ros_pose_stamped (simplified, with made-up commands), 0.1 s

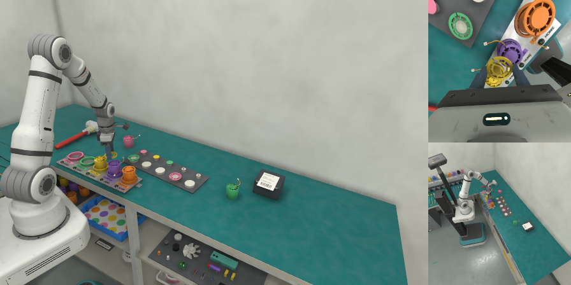R 439 226 110, 0 -1 -100, -63 -78 1, 56. Base. Camera -90 -823 807, 68 55 -48, 66 -75 7
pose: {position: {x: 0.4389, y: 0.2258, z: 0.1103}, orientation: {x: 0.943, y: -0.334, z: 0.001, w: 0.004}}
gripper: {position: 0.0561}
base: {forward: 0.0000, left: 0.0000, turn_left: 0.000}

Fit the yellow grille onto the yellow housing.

pose: {position: {x: 0.4153, y: 0.2675, z: 0.1030}, orientation: {x: 0.936, y: -0.352, z: -0.001, w: 0.003}}
gripper: {position: 0.0461}
base: {forward: 0.0001, left: 0.0000, turn_left: 0.000}
